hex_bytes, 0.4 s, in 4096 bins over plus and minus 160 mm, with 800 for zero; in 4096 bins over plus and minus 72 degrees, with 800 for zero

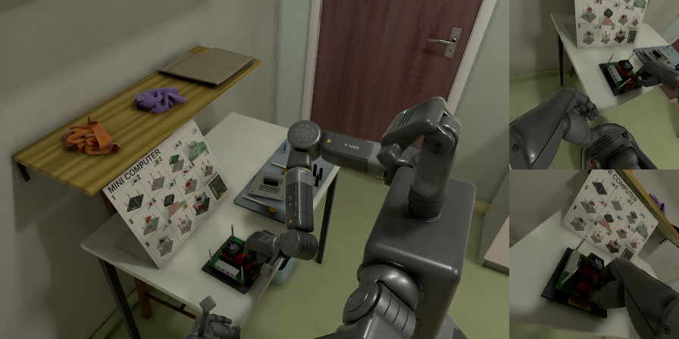R -3 938 715, -15 98 13, -74 -19 65, 0, tips 13 46 123, 16 56 127, 7 45 63, -10 43 56, -22 42 51. L -57 895 487, 69 63 37, 68 -37 -63, 20, tips 15 -29 124, 21 -64 125, 4 -64 125, -12 -65 122, -27 -67 109. Base. Camera 990, 0 64 77, 100 0 0

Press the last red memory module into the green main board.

809861727800800800FFF8008008008008008008008008008008008008008008007F97EF7FC800800800CBE800800800800800800800800800800800800800800800800800800
